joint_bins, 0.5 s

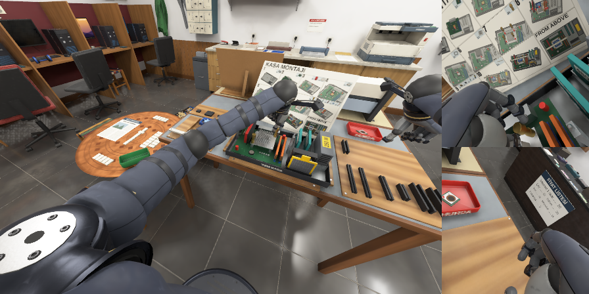R joints 99 24 -95 42 -119 84 -106, 747 -343 921, 0 1 -100, 56 -83 0, 25, tips 17 19 106, 16 75 108, 6 44 74, -10 40 66, -21 39 60. L joints 73 8 -52 69 31 -89 43, 699 45 889, 1 1 -100, -100 -2 -1, 0, tips 3 -36 124, 27 -56 125, 7 -45 69, -10 -42 62, -21 -41 56. Torso joints 544. Base. Camera 125 36 1261, 66 32 -68, 44 -90 0

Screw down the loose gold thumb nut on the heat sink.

128 128 128 128 128 128 128 67 128 128 128 128 128 128 128 128 128 128 128 128 128 128 128 128 128 128 128 128 128 128 21 140 131 128 118 126 128 128 128 128 128 128 128 128 128 128 128 128 128 128
